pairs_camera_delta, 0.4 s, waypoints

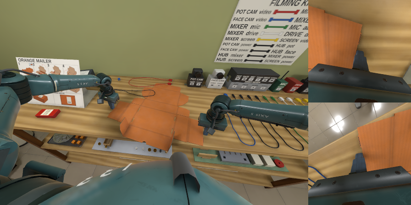R 275 161 547, 5 73 68, -95 -18 27, 0. L -277 30 682, -7 71 70, -95 -27 18, 0. Base. Head 12 44. Camera 509, 0 -72 -70

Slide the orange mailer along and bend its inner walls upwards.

R: position x=+0 y=-4 z=-4 rotation rx=+0.0 ry=-0.2 rz=+0.0 | L: position x=+6 y=-1 z=-5 rotation rx=-0.1 ry=+0.1 rz=+0.0 | base forward=+0 left=+0 turn_left=+0.0
